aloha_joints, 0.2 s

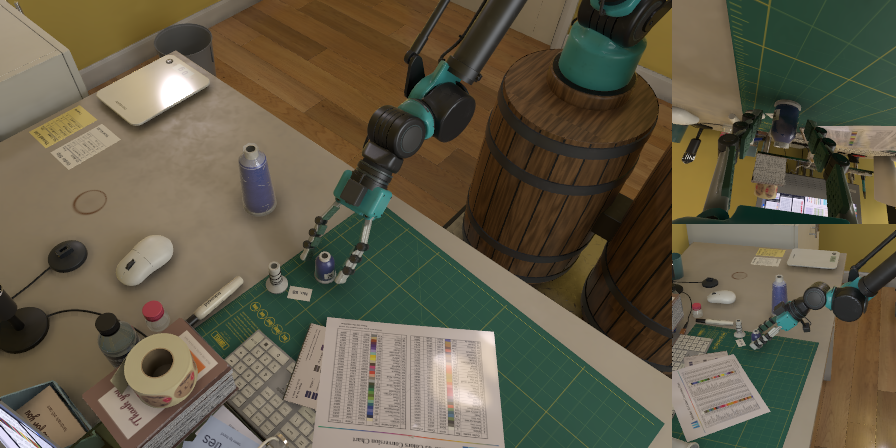R joints -82 43 141 14 43 -19, 288 801 37, -6 74 -67, -100 -8 0, 64. Camera -102 1187 834, 43 -45 -78, -73 -69 0
[-1.429, 0.757, 2.454, 0.243, 0.755, -0.330, 0.55]

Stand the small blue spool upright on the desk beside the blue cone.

[-1.429, 0.769, 2.454, 0.242, 0.756, -0.329, 0.43]
